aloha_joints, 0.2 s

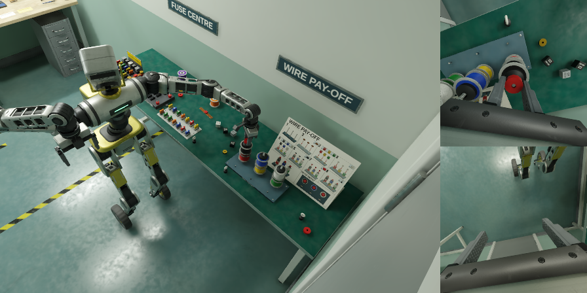R joints -4 128 40 111 -42 102 -138, 297 -273 437, 0 0 -100, 0 100 0, 110. L joints 82 48 -70 52 -103 97 -118, 552 436 179, 1 0 -100, -86 51 -1, 32. Torso joints 426. Base. Camera 1122 -408 1315, -43 48 -77, 70 71 4
[1.426, 0.830, -1.220, 0.906, -1.799, 1.694, -2.057, 0.29, -0.074, 2.231, 0.704, 1.933, -0.725, 1.778, -2.412, 1.00, 0.426, 0.000, 0.000, 0.000]

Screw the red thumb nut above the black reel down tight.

[1.430, 0.835, -1.230, 0.916, -1.788, 1.692, -2.318, 0.20, -0.073, 2.231, 0.704, 1.934, -0.724, 1.779, -2.411, 1.00, 0.426, 0.000, 0.000, 0.000]
